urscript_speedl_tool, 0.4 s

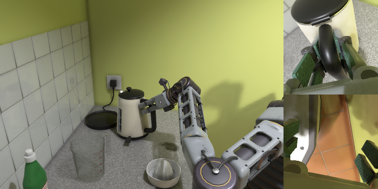R 880 1247 1045, -3 99 12, 66 -7 75, 112. L 21 464 972, -66 56 51, 62 3 78, 22. Camera 1536, 0 38 92, 100 0 0

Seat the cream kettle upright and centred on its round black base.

speedl(in_tool([0.000, 0.000, 0.000, 0.00, 0.00, 0.00]), a=5) # right
rq_move(0) # right
speedl(in_tool([-0.022, -0.001, -0.005, 0.00, 0.10, 0.02]), a=5) # left
rq_move(255) # left
